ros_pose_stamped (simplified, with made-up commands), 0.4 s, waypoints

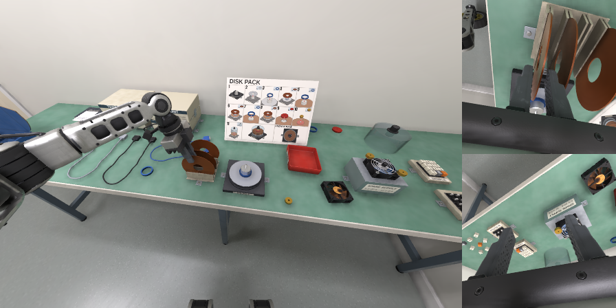R 234 -513 304, 26 -14 -96, 48 88 0, 64. L 500 142 129, -5 -29 -96, 99 -15 0, 17. Base. Head 0 46. Camera 121 0 534, 70 0 -72, 0 -100 0
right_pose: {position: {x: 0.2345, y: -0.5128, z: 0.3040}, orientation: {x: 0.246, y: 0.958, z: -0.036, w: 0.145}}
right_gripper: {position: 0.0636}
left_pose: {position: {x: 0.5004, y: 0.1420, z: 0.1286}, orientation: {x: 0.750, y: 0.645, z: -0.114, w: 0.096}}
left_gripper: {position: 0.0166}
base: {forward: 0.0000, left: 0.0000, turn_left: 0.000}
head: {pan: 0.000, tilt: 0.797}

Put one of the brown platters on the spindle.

left_pose: {position: {x: 0.5007, y: 0.1420, z: 0.1359}, orientation: {x: 0.749, y: 0.645, z: -0.113, w: 0.096}}
left_gripper: {position: 0.0004}
base: {forward: 0.0001, left: 0.0000, turn_left: 0.000}
